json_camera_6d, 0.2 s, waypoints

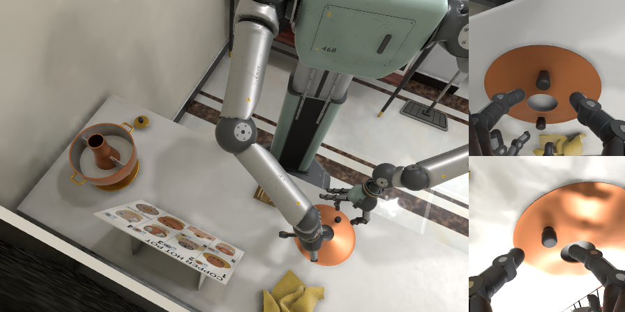R 265 293 1143, 28 43 86, 2 -90 44, 49, tips 0 -35 145, 23 101 130, 0 32 147, -23 101 130. L 387 202 1187, -26 61 75, 68 67 -30, 49, tips 0 35 145, 23 -98 133, 0 -32 147, -23 -99 132. Base. Camera 1210, 3 -45 -89
{"right": {"position": [0.265, 0.293, 1.143], "rotation": [-0.959, 0.108, 0.261, 0.020, -0.895, 0.445], "gripper": 0.049, "thumb": [0.000, -0.035, 0.145], "index": [0.023, 0.101, 0.130], "middle": [0.000, 0.032, 0.147], "ring": [-0.023, 0.101, 0.130]}, "left": {"position": [0.387, 0.202, 1.187], "rotation": [0.683, -0.428, 0.593, 0.681, 0.666, -0.304], "gripper": 0.049, "thumb": [0.000, 0.035, 0.145], "index": [0.023, -0.098, 0.133], "middle": [0.000, -0.032, 0.147], "ring": [-0.023, -0.099, 0.132]}, "base": [0.000, 0.000, 0.000]}

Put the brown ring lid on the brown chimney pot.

{"right": {"position": [0.269, 0.298, 1.160], "rotation": [-0.959, 0.108, 0.261, 0.020, -0.896, 0.445], "gripper": 0.032, "thumb": [0.000, -0.025, 0.145], "index": [0.023, 0.103, 0.129], "middle": [0.000, 0.022, 0.147], "ring": [-0.023, 0.103, 0.129]}, "left": {"position": [0.380, 0.210, 1.205], "rotation": [0.677, -0.433, 0.595, 0.687, 0.661, -0.300], "gripper": 0.031, "thumb": [0.000, 0.025, 0.145], "index": [0.023, -0.102, 0.129], "middle": [0.000, -0.022, 0.147], "ring": [-0.023, -0.103, 0.128]}, "base": [0.000, 0.000, 0.000]}
